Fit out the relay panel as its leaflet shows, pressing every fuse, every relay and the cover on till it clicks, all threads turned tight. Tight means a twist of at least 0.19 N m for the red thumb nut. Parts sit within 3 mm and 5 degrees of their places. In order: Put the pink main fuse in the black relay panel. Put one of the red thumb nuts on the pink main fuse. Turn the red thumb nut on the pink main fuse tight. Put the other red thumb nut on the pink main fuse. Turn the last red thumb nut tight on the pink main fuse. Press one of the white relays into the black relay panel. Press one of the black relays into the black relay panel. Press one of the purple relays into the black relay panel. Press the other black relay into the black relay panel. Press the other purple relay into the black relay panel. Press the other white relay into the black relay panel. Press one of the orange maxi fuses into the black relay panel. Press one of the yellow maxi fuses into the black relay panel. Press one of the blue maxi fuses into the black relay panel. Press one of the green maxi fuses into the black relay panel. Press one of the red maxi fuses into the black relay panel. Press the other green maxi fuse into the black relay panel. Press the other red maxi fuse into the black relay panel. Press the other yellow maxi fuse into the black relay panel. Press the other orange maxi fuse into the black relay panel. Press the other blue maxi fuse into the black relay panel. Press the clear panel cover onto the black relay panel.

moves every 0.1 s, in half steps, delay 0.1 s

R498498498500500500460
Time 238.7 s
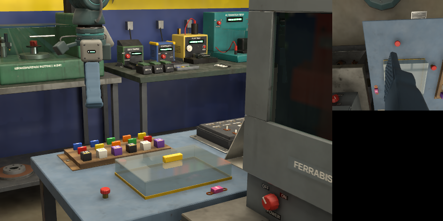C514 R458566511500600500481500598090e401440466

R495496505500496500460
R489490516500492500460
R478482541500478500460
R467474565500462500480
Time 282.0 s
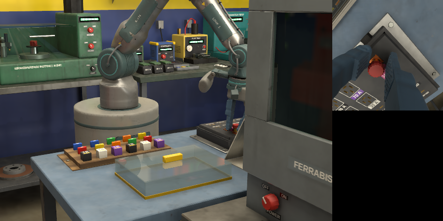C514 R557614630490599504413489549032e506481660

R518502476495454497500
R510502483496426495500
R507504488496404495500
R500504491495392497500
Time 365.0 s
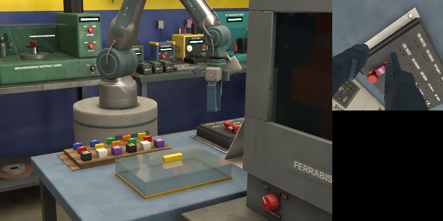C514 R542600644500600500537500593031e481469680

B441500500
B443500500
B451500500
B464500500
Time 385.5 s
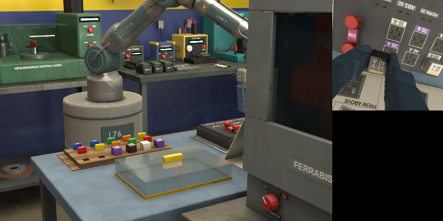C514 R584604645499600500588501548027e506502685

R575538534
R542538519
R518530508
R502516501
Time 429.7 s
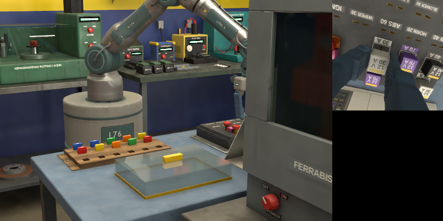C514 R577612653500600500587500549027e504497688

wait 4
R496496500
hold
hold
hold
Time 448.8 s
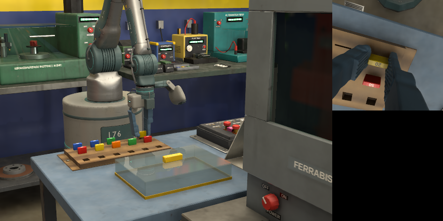C514 R483621641501600500587499549028e458473681

R523408508
R557414517
R591430526
R617460532502500501500
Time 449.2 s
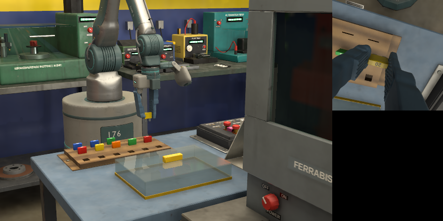C514 R493604644500600499587500549028e456468694

R629484537
R635498538
R635500538501500498500
R632500538
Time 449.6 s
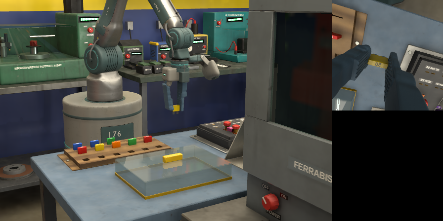C514 R520602651499600500587501549028e468471694

R632500538
R632500538
R632500538
R633500537
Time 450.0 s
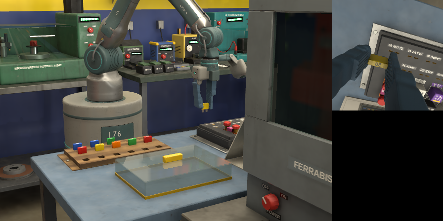C514 R546602658499600500587501549028e483478695

R633502537
R631506538
R624514536
R602530531
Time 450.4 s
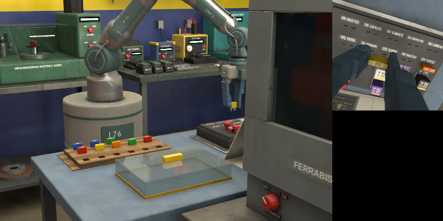C514 R573603665499600500587501549028e498489696

R575544522
R540544511
R515534506
R501518503
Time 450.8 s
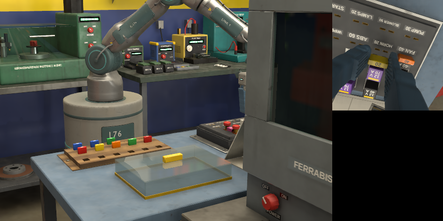C514 R584611668500600500587500549028e507497695

hold
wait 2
R496500502
R495502504
R495506504
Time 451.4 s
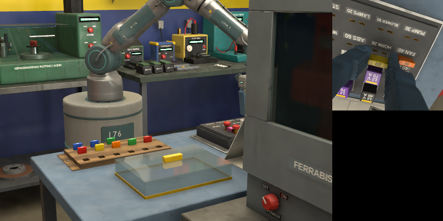C514 R584612669500600500587500549028e507497695

R496508502
R496510500
R496508500
R497508501
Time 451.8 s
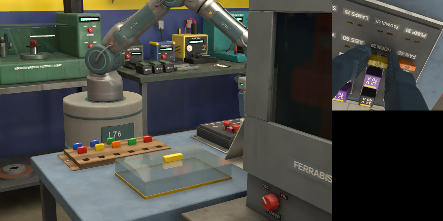C514 R583615669500600500587500549028e508498695

R497508501
R497512501
R497514501
R497516501
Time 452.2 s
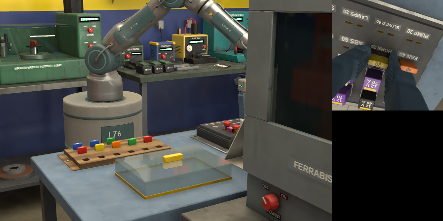C514 R583616669500600500587500549028e509499695

R497518501
R497520501
R497522501
hold
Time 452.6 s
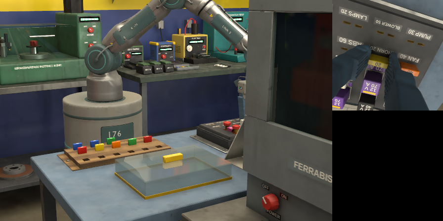C514 R583618669500600500587500549028e509500695

hold
R497508501
R499500502500500500510
R499498502500500500508
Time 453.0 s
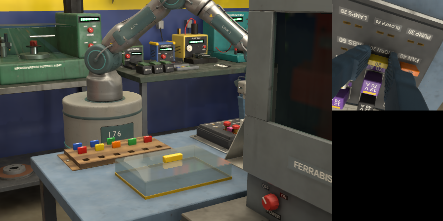C514 R583618669500600500587500549028e509500695

hold
hold
hold
R496492502
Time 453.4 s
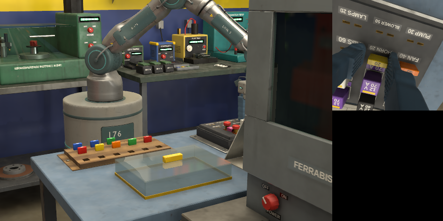C514 R583618669500600500587500549036e509500695

R498480503
R499454502
R494434499
R463434488
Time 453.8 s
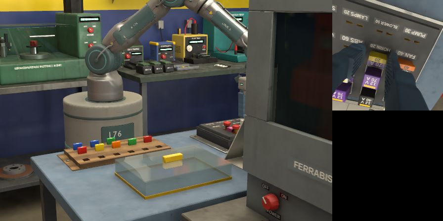C514 R583610669500600500587500549036e506496696

R426452476
R395472463
R381486458
R375496457
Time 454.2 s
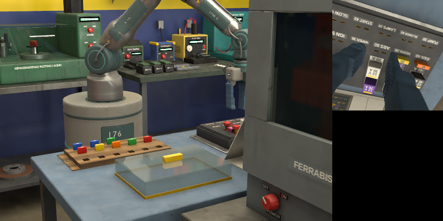C514 R565604662501600500587500549036e494485695

R375498457
R373498456
R373498456
R372500457
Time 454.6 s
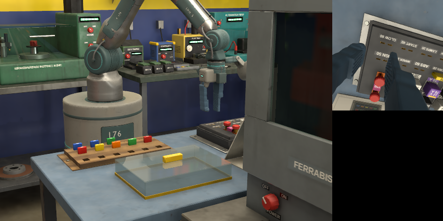C514 R540604653501600500587499549036e480477692

R373500456
R373498456
R373498456
R373500456
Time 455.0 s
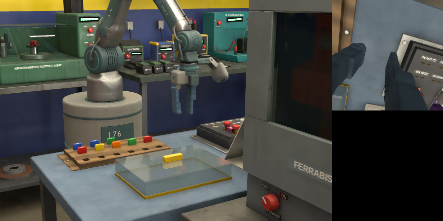C514 R515604645501600500587499549036e467472691

R374500454
R374500454
R373500456
R373500456
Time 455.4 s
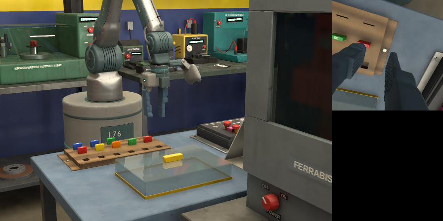C514 R490605636501600500587499549036e455470689

R373500456
R374500454
R374502454
R376512455
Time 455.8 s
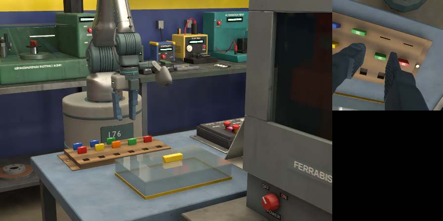C514 R465605627501600500587499549036e445469686

R386526458
R409542466
R437550478
R467546488
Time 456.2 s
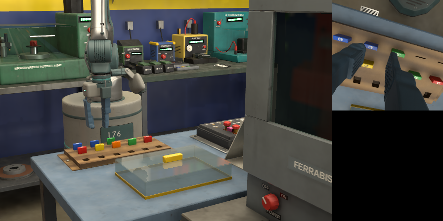C514 R446613620501600500587499549036e439473676

R487532495499500502500
R497516501
hold
R501498503
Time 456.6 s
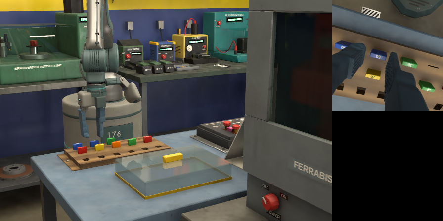C514 R444618619500600500587500549036e439475672

hold
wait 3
R502498504
hold
hold
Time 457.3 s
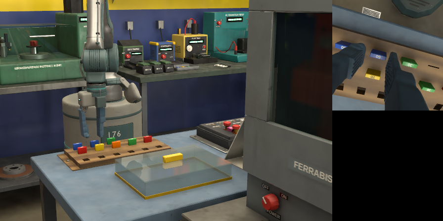C514 R444618619500600500587500549036e439475672

hold
R501500498
R502502497
R502504497
R502508501
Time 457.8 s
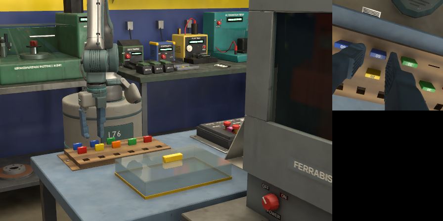C514 R444618619500600500587500549036e439475671

R501520503
R499532502
R499532502
R499522502500500500464
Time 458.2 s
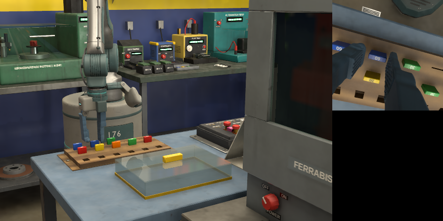C514 R444623618500600500587500549036e439478667

R499510502
hold
hold
R501494503
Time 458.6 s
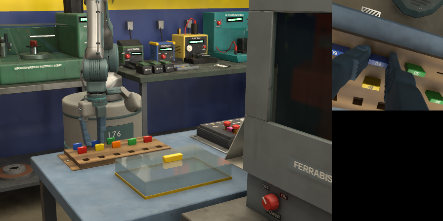C514 R444625618500600500587500549028e439479665

R501474503
R502446504
R512418507
R528406511
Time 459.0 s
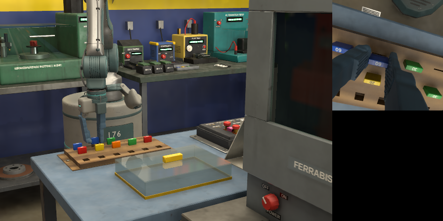C514 R444619618500600500587500549028e439474673

R562414524
R598432535
R622458544
R630480546
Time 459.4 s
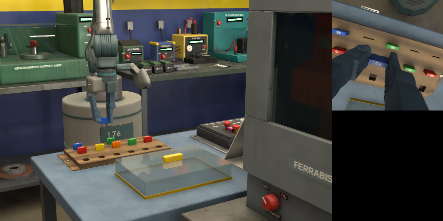C514 R458603623499600500588501548028e444469686

R633494546
R635498547
R635500549
R634500548
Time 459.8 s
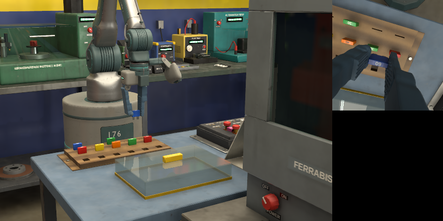C514 R485602632499600500587501548028e454469689

R634500548
R634500548501500498500
R635500547
R635500547
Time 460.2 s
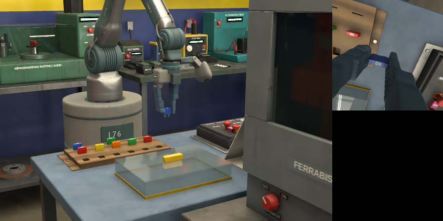C514 R512602642499600500588501548028e467472691

R633500546
R632498547
R632500547
R632500547
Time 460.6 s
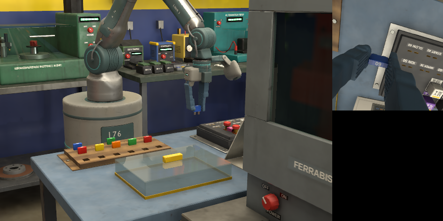C514 R539602651499600500588501548028e481478692

R631506545
R627514544
R605530537
R578542528
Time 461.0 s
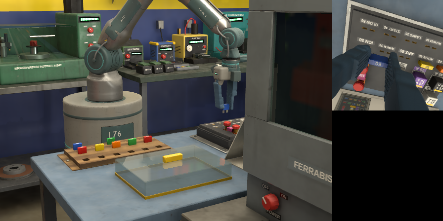C514 R565604660499600500587501548028e496488693

R544542516
R518534508
R503518502
hold
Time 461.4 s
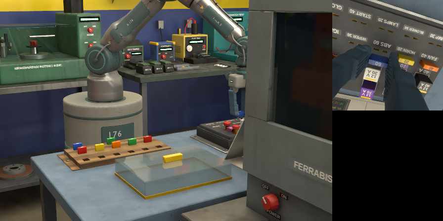C514 R573612662499600500587500549028e502493693

hold
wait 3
R494498499
hold
hold
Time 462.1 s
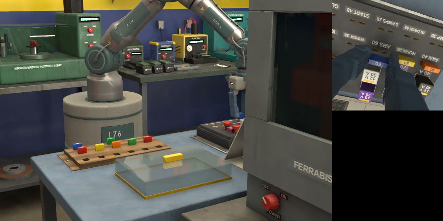C514 R573612662500600500587500548028e502493692

hold
hold
R495500504
R494504506
R495506504
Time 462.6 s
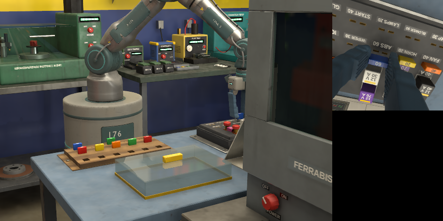C514 R573613663500600500587500548028e502493693

R497508501
R497508501
R497510501
R497508501
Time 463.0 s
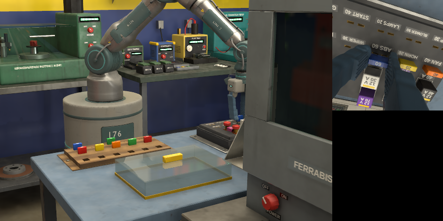C514 R573615663500600500587500548028e503494692

R497510501
R497512501
R497514501
R497516501
